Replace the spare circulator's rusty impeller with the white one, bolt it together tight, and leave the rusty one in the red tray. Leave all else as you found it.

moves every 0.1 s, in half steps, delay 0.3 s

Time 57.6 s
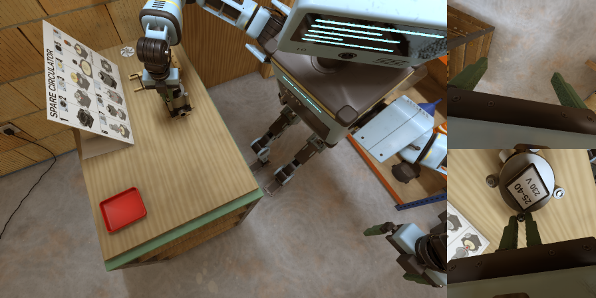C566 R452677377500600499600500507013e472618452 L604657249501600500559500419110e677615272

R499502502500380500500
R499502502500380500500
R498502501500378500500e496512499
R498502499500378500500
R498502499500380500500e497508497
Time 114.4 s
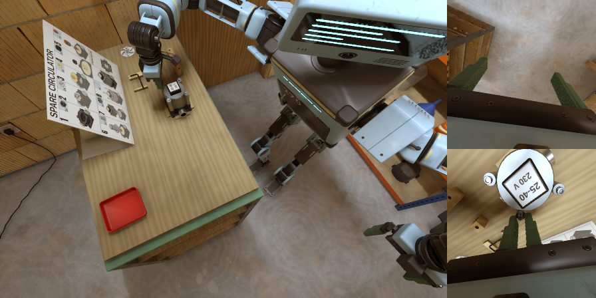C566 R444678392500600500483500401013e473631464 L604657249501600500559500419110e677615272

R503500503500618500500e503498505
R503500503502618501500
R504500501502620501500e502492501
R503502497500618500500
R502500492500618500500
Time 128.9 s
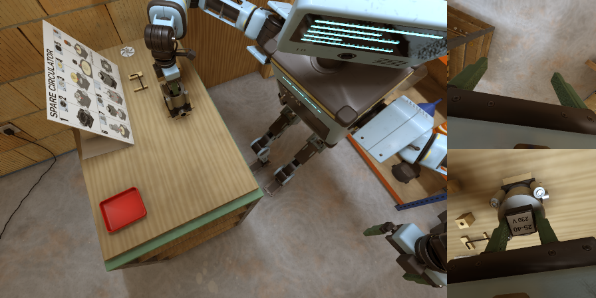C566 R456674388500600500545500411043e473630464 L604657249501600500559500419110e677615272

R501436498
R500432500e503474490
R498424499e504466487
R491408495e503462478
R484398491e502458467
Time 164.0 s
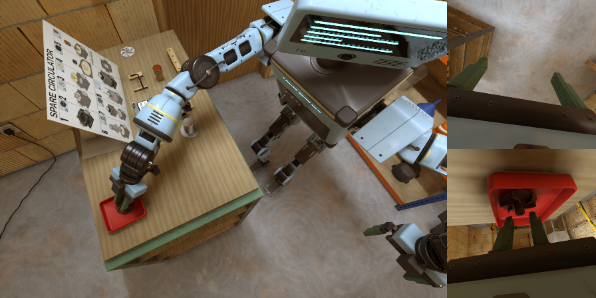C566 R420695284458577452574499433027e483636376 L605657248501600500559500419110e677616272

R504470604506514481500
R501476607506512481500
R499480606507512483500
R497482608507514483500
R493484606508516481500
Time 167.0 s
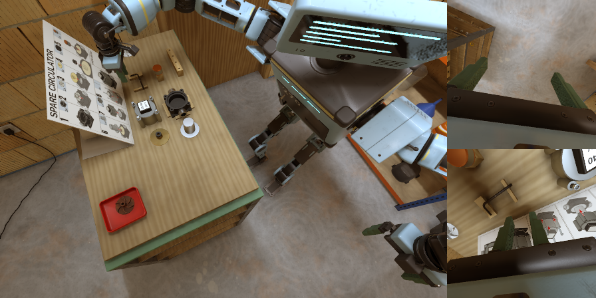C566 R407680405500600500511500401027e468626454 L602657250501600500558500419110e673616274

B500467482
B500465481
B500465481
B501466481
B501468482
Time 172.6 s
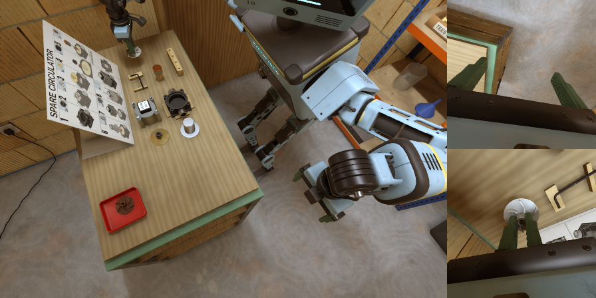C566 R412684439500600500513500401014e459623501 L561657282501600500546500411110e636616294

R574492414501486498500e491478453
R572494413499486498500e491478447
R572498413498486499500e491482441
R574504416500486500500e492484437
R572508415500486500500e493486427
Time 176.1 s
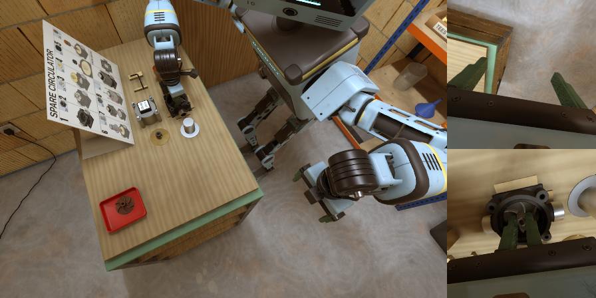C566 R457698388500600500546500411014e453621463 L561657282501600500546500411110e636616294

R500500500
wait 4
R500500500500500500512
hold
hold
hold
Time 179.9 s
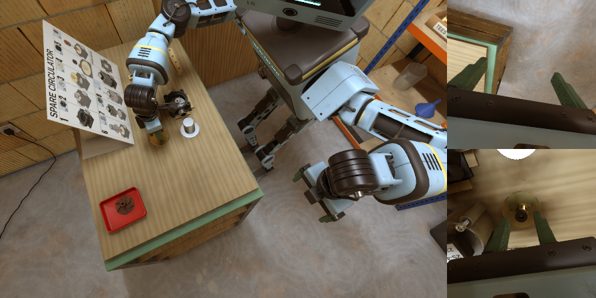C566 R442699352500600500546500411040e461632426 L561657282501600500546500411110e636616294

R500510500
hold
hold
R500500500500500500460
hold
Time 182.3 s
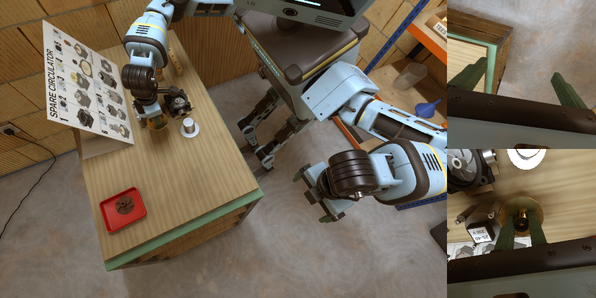C566 R447679363499600500545500411023e459618439 L561657282501600500546500411110e636616294

R533540579
R526544564
R520542550
R514534531
R508524515e499502510
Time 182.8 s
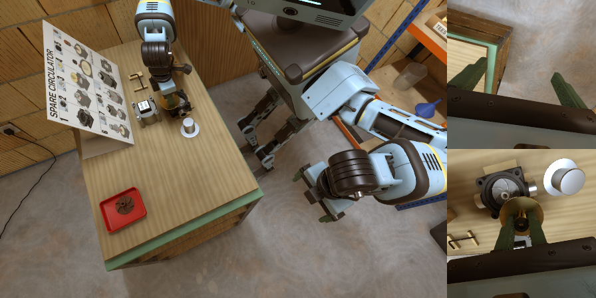C566 R455684382499600500545500411023e454616460 L561657282501600500546500411110e636616294

R503512505
hold
hold
hold
R500500500
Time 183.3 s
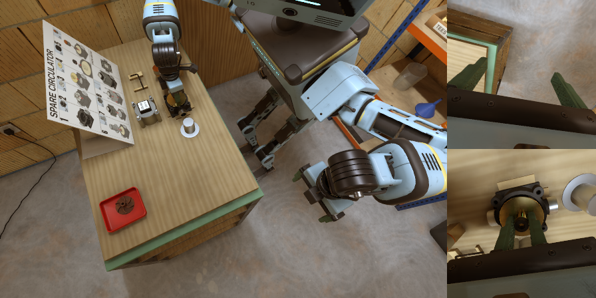C566 R457691388500600500545500411023e454618464 L561657282501600500546500411110e636616294

hold
R498502499
R498506499
R500510500
R500512500
R500512500
R500512500
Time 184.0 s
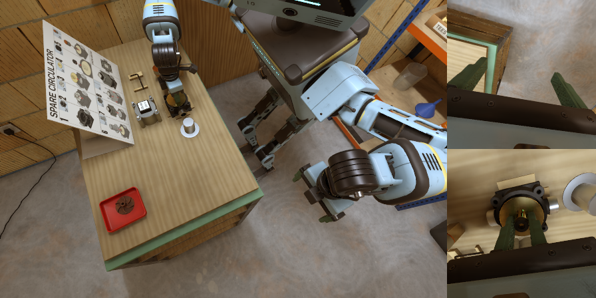C566 R457692388500600500545500411023e453618464 L561657282501600500546500411110e636616294

hold
R498500499
hold
hold
hold
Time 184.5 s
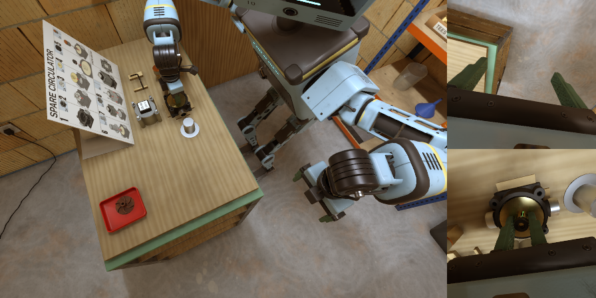C566 R457693388500600500545500411023e453619464 L561657282501600500546500411110e636616294

hold
hold
R498502499500500500517
hold
hold
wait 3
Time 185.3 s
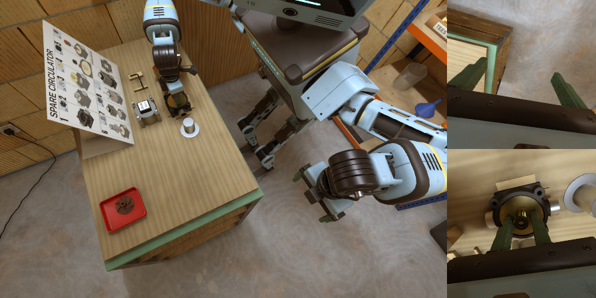C566 R457694388500600500545500411040e453619464 L561657282501600500546500411110e636616294

R502492501
R502482501
R500470500
R497464503
R485460521
R473462542500500500512
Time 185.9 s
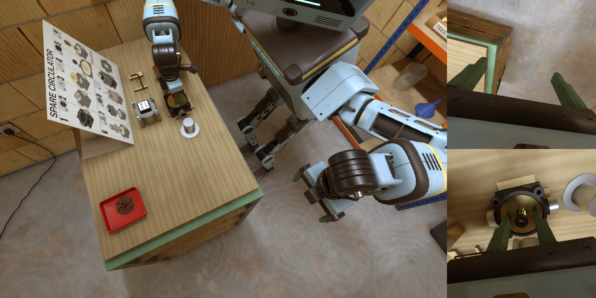C566 R457689388500600500545500411040e454617464 L561657282501600500546500411110e636616294

R456472570e505494573
R443480591e508502592
R436490602e509514595
R436498600e513518589
R445508586501500498500e513522575
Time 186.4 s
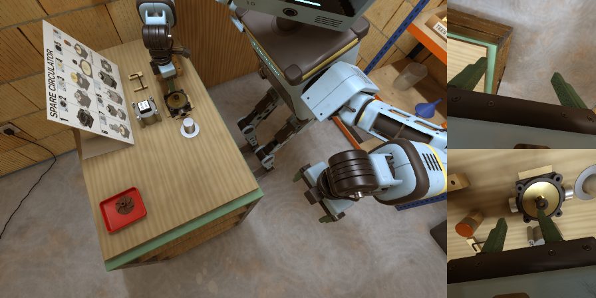C566 R448681402500600500545500411052e455616479 L561657282501600500546500411110e636616294

R456514570e510522555
R470520545
R484518524
R493514510
hold
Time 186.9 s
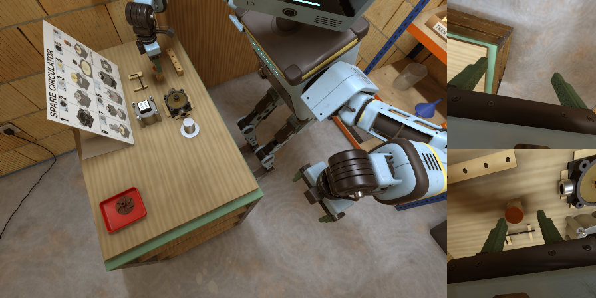C566 R434683423500600500545500411052e458621497 L561657282501600500546500411110e636616294

R500500500
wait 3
R502506499
R502516499
R502530499499502502500
R500536500
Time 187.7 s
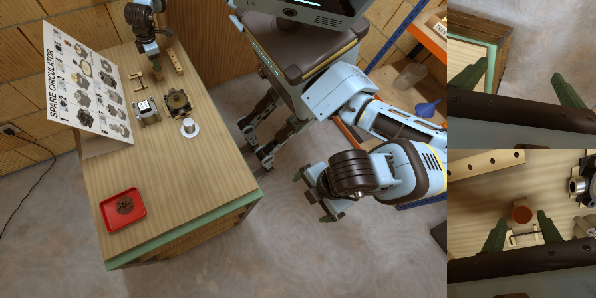C566 R433685425500600500545500411052e458622498 L561657282501600500546500411110e636616294

R500534500
R500524500
R500514500
hold
hold
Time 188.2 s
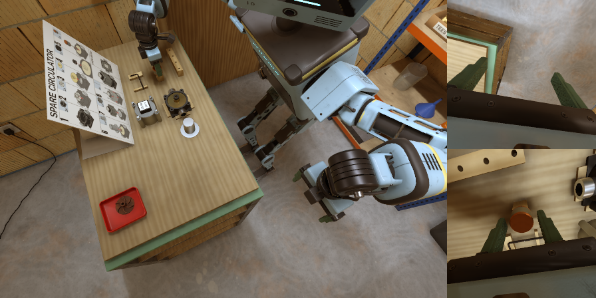C566 R434693424499600500545500411052e456626498 L561657282501600500546500411110e636616294

R500498500500500500460
R500500500500500500460
R500500500500500500460
R500500500500500500490
R500500500500500500490
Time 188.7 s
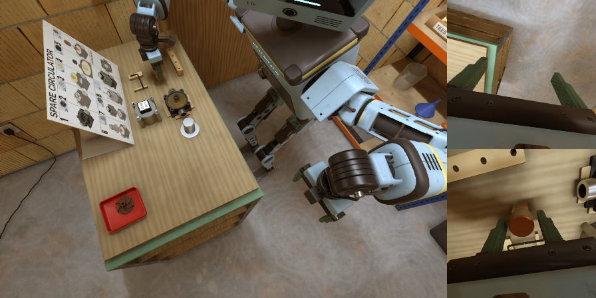C566 R434694424499600500545500411037e456626498 L561657282501600500546500411110e636616294

R500500500500500500490
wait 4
R500484500
R500468500e506482502
R500448500e510472503
R503436497
R509442484
R520454468
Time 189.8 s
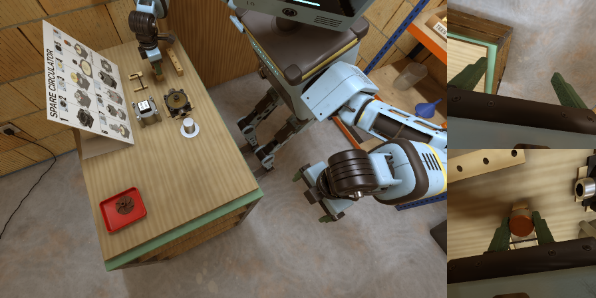C566 R433690425499600500545500411037e457623498 L561657282501600500546500411110e636616294

R533464447
R544468430
R549476421e493470433
R550482419e496470430
R549486421e499474429
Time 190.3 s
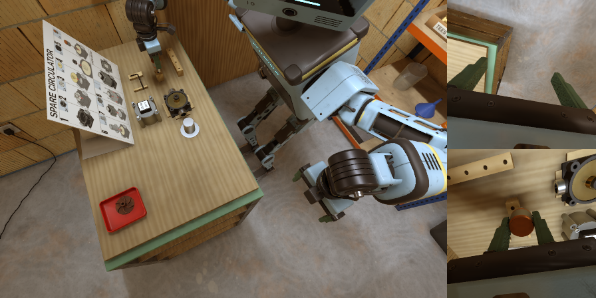C566 R439677416499600500545500411037e457617490 L561657282501600500546500411110e636616294

R548492425
R543498434
R535506448
R523512465
R512514481
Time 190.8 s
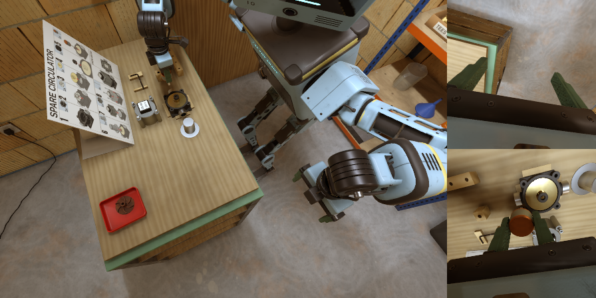C566 R452673395500600500545500411037e456611471 L561657282501600500546500411110e636616294

hold
R501502498
hold
hold
hold
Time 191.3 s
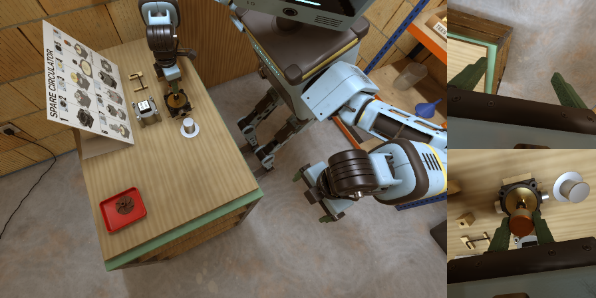C566 R457676388500600500545500411037e456612466 L561657282501600500546500411110e636616294

R498500501
R498502501500498500500
R498506499
R500508500
R502510501
R502510501
R500510500e501498496
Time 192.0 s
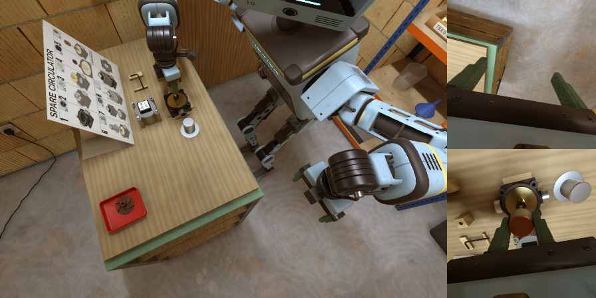C566 R457678388500600500546500411037e456612466 L561657282501600500546500411110e636616294

R500510500
R500510500
R500510500
R500510500
R500510500
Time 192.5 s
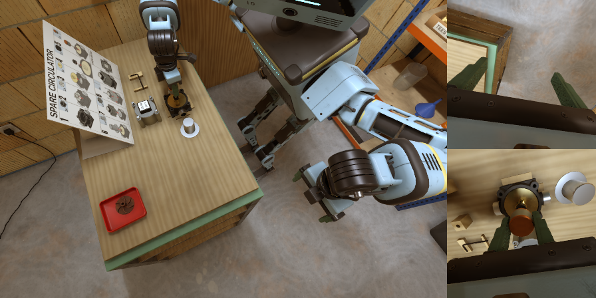C566 R457680388500600500546500411037e455613465 L561657282501600500546500411110e636616294

R500510500
R500510500
R500510500
R500510500
R500510500
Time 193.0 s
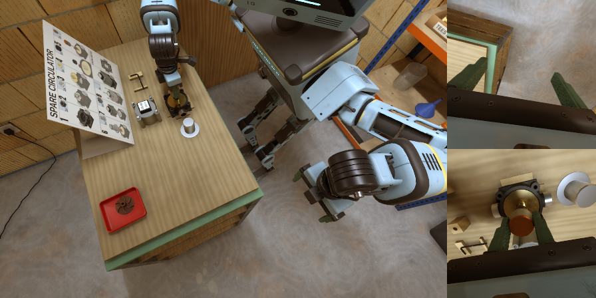C566 R457683388500600500546500411037e455614465 L561657282501600500546500411110e636616294

R500510500
R500510500
R500510500
R500510500
hold
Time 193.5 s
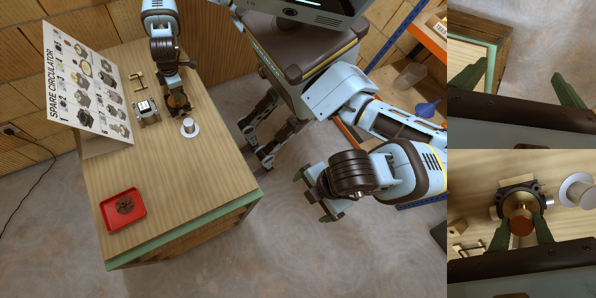C566 R457687388500600500546500411037e454616465 L561657282501600500546500411110e636616294

hold
hold
R500500500501500498515
hold
hold
hold
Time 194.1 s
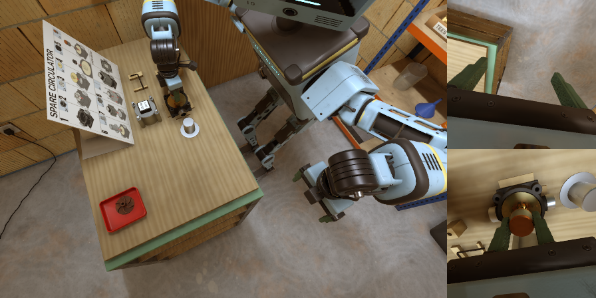C566 R457688388500600500546500411037e454617464 L561657282501600500546500411110e636616294

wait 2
R500492500
R500482500
R500468500
R502460499e510476501
R510464482
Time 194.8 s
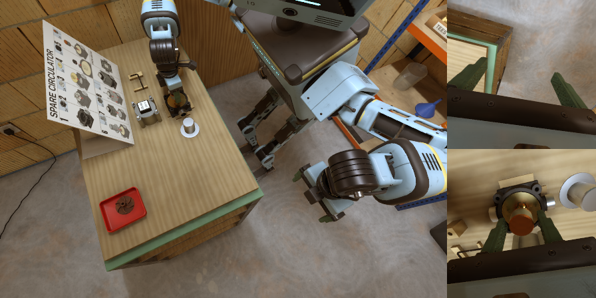C566 R457685388501600500546500411052e454616465 L561657282501600500546500411110e636616294

R518476462500500500506
R529490438
R538502424
R541514418e518500412
R538522422e521504417
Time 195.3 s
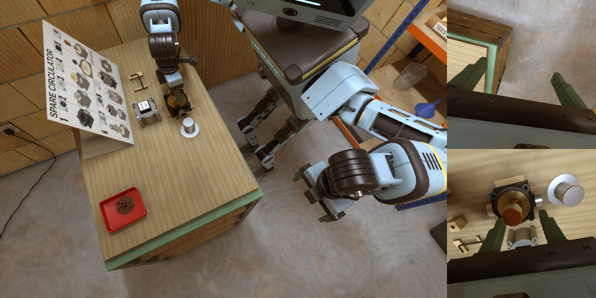C566 R460679381501600500545499411058e457612458 L561657282501600500546500411110e636616294

R532528436499500502500e517512430
R522532454e509522450
R513528472e505516468
R506524487
R501512496
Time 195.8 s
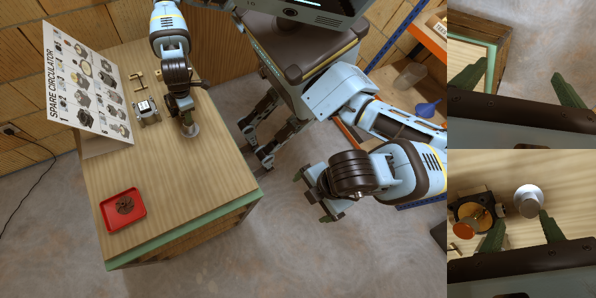C566 R470685362500600500545500411058e461615438 L561657282501600500546500411110e636616294

hold
hold
R500506500
R502516501
R502532501
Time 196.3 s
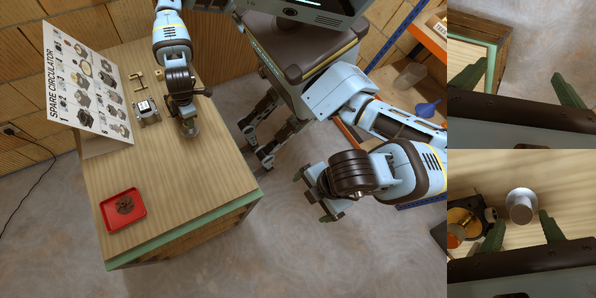C566 R471688361500600500545500411058e461616436 L561657282501600500546500411110e636616294

R500542500
R500540500
R500528500
R500514500
hold
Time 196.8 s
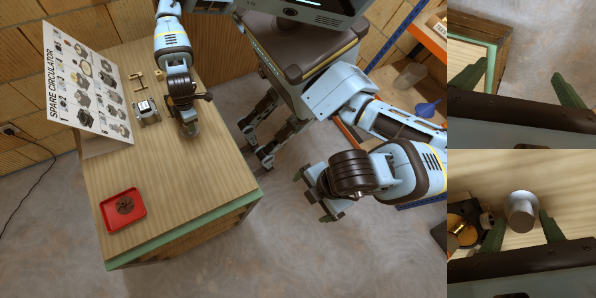C566 R471696361500600500545500411058e460620435 L561657282501600500546500411110e636616294

hold
R500500500500500500479
hold
hold
hold
hold
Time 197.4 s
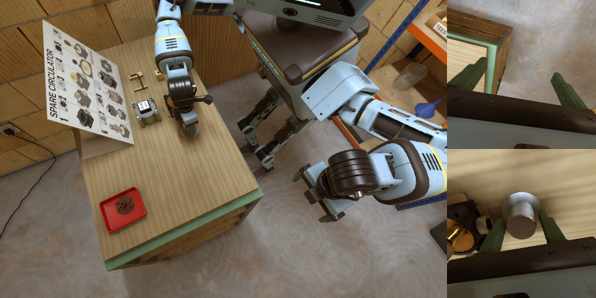C566 R471698361500600500546500411043e460621435 L561657282501600500546500411110e636616294

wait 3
R500494500
R500486500
R500476500
R500468500
R498448506
R493432515e507462519
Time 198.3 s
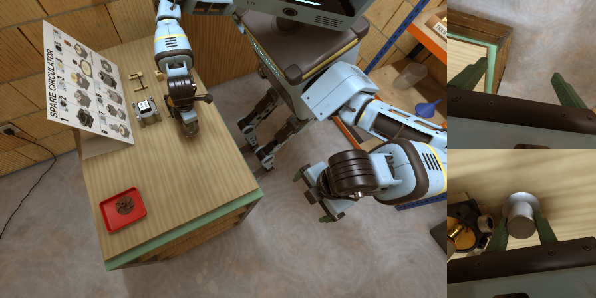C566 R471695361500600500546500411043e460620435 L561657282501600500546500411110e636616294

R483420535
R475418555
R463430574
R457450585
R458474583e490490583
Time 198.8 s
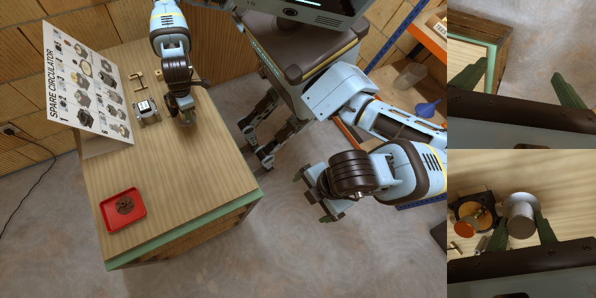C566 R466675370500600499546500411043e460611445 L561657282501600500546500411110e636616294

R463492573e494496569
R477510549
R487518528
hold
R498504501
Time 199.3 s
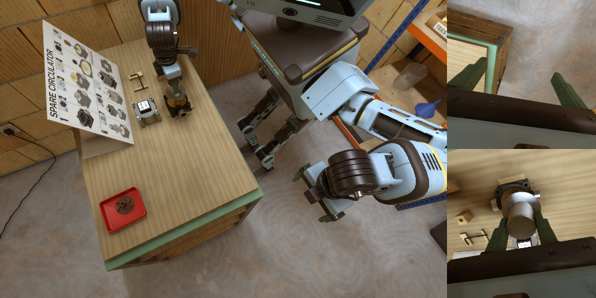C566 R457671387500600500545500411043e457609465 L561657282501600500546500411110e636616294

R500500500
hold
hold
R500500500
R501502498
R501506498
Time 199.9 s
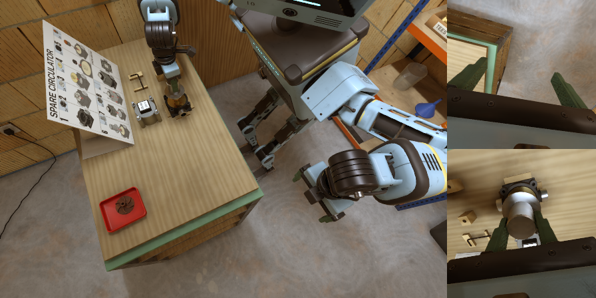C566 R457673388500600500545500411043e457610466 L561657282501600500546500411110e636616294

R500510500
R500512500
R500512500
R500510500
R500510500
R500510500
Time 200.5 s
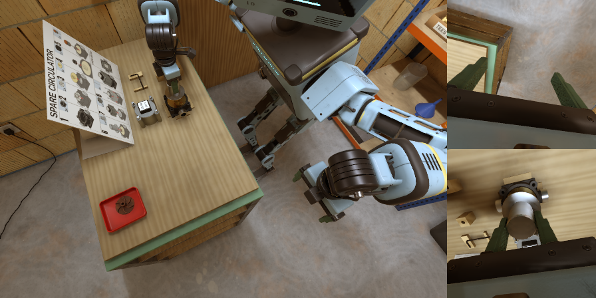C566 R457676388500600500545500411043e456611466 L561657282501600500546500411110e636616294

R500512500
R500512500
R500510500
R500510500
R500510500
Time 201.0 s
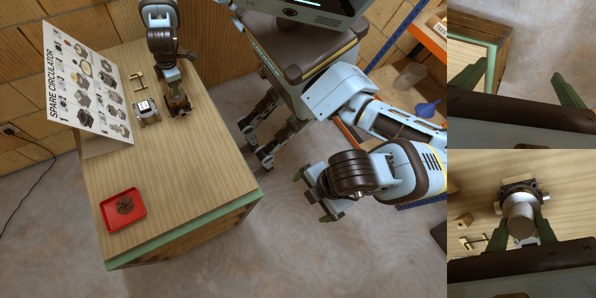C566 R457679388500600500545500411043e455613465 L561657282501600500546500411110e636616294

R500512500
R500512500
R500510500
R500510500
R500510500
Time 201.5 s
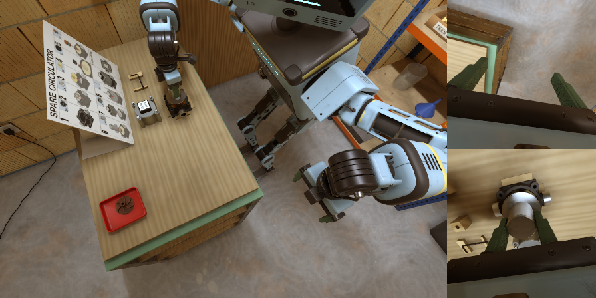C566 R457682388500600500545500411043e455615465 L561657282501600500546500411110e636616294

R500512500
R500512500
R500510500e501498498
R500510500
R500510500
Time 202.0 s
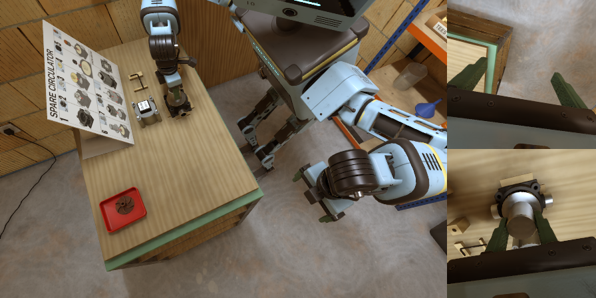C566 R457685388500600500545500411043e454616465 L561657282501600500546500411110e636616294

hold
R500502500
hold
hold
R500500500501500498515
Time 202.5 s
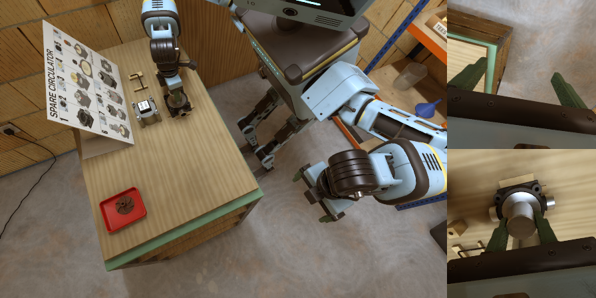C566 R457687388500600500546500411043e454616464 L561657282501600500546500411110e636616294

hold
hold
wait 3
R500490500
R500478500
R500464500
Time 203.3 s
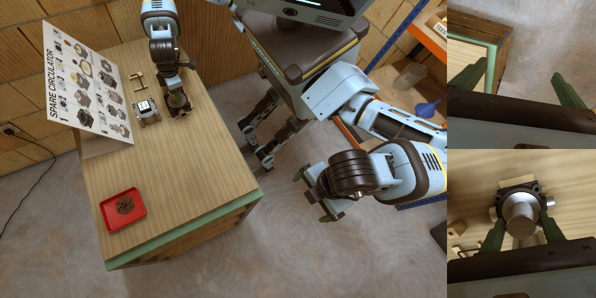C566 R457687388501600500546500411058e454616464 L561657282501600500546500411110e636616294

R498456499
R483462493500502500500
R463474483500502500503
R440488471e501502469
R421498464
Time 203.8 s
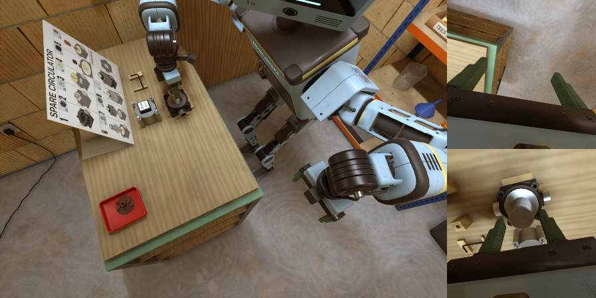C566 R455678388500600500545500411058e455613465 L561657282501600500546500411110e636616294

R417508462499502502500
R421514464
R432518469499502502500
R449520476
R467520484
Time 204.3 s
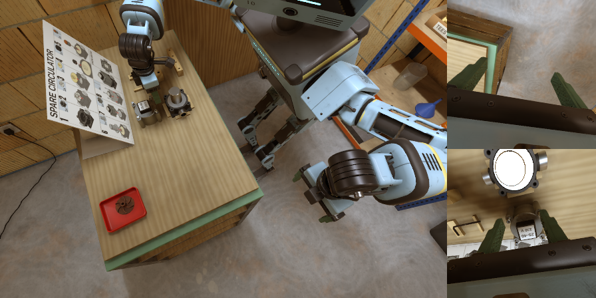C566 R434679378501600500544500410061e455618454 L561657282501600500546500411110e636616294

R482516490500502500500
R491510495
hold
hold
hold
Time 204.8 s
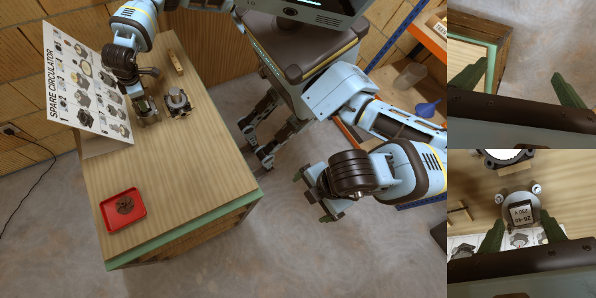C566 R428683375501600500542500409061e455623447 L561657282501600500546500411110e636616294

R502506501499500502500
R504514501499498502500
R502524501
R500530500
R500526500e499506498
R499518502
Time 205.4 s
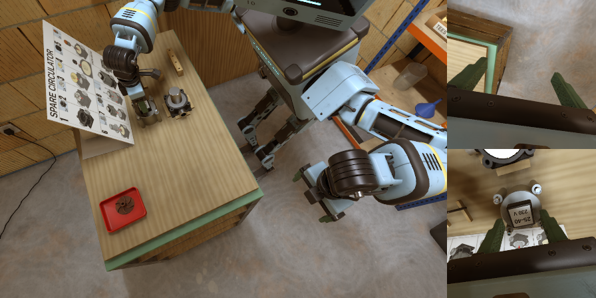C566 R428685375500600500543500410061e454624448 L561657282501600500546500411110e636616294

R502508501
hold
hold
R498500499500500500460
R500500500500500500460
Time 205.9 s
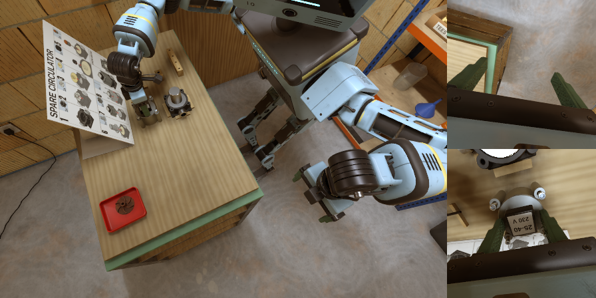C566 R428690375500600500543500410061e454625448 L561657282501600500546500411110e636616294

R500500500500500500460
R500500500500500500460
R500500500500500500490
R500500500500500500490
R500500500500500500490
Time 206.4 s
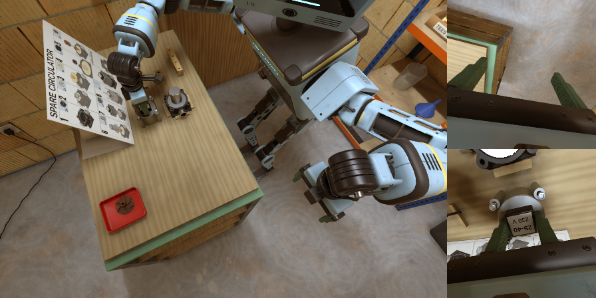C566 R428690375500600500543500410043e454625447 L561657282501600500546500411110e636616294

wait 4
R500494500
R500486500
R500474500
R500460500
R502442501
R506422502
R515404505
R528400511e516448515
